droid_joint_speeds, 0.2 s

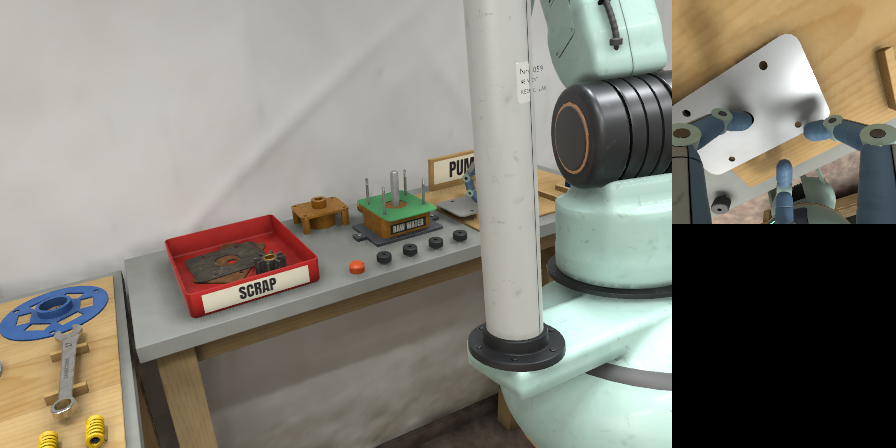R joints 22 24 122 -2 26 130, 361 -172 21, -1 -7 -100, -87 -49 4, 56, tips 0 -46 139, 26 15 133, -27 16 133. Torso joints 280. Base. Camera -411 515 408, 86 -35 -38, -41 -91 -9

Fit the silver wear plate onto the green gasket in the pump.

[0.00, -0.24, -0.03, 0.02, 0.28, -0.02, 0.62, 0.000, 0.033, -0.001, 0.000, 0.000, 0.000, 0.000, 0.000, 0.000, 0.000, 0.000, 0.000, 0.00]
